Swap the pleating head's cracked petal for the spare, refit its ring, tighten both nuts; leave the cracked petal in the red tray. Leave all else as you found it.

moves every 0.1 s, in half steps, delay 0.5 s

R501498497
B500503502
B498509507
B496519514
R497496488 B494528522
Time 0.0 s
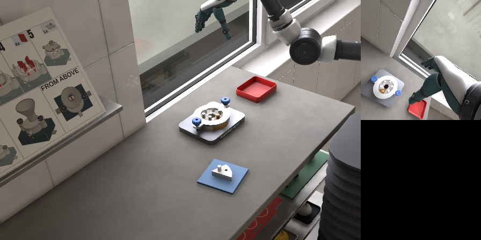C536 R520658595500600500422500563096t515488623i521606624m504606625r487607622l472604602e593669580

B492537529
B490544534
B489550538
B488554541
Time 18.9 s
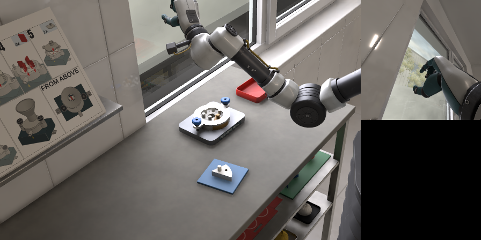C536 R484626576441511580512403521027t515517624i515576625m506543575r490540566l478539559e581680512

R482588471514452460500e533514524
R488602477505456452500
R501608487499462446500
R514612496492468442500
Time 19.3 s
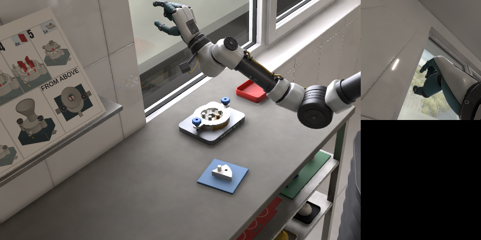C536 R478631570421496561502400496027t515517624i515576625m506543575r490540566l478539559e587685516

R525612508486476441500
R537608519478486439500
R547602527475494439500
R556592535474504441500
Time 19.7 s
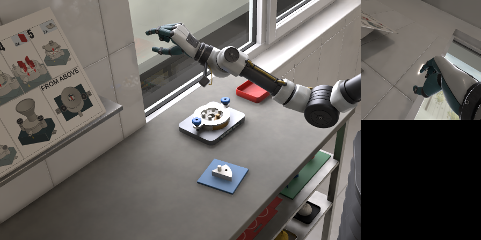C536 R474651565408518534476404485027t515517624i515576625m506543575r490540566l478539559e593688521

R564582542473512443500
R569570545474520445500
R574560548476524449500
R576552549476530454500
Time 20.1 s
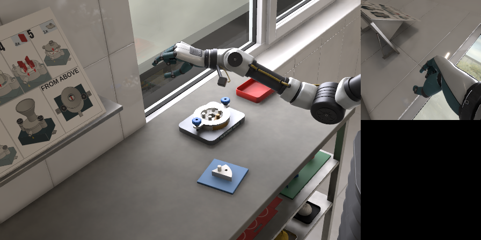C536 R479675567419557517442420489027t515517624i515576625m506543575r490540566l478539559e600689526

R574542548479534460500
R573532545482536464500
R573526542485536466500
R569518540488536470500
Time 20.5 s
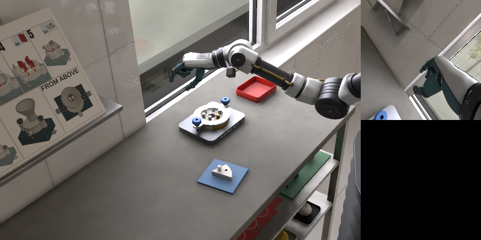C536 R493693575448585509416447508027t515517624i515576625m506543575r490540566l478539559e604688531

R563514534489534475500
R557508529491532479500
R552504526494528483500
R543502521495524485500
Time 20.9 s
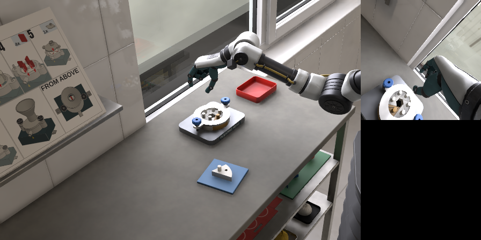C536 R509702585474596505410474534027t515517624i515576625m506543575r490540566l478539559e608688535

R537500517498522487500
R528498512499518490500
R519496507499512495500
R512496503499506497500
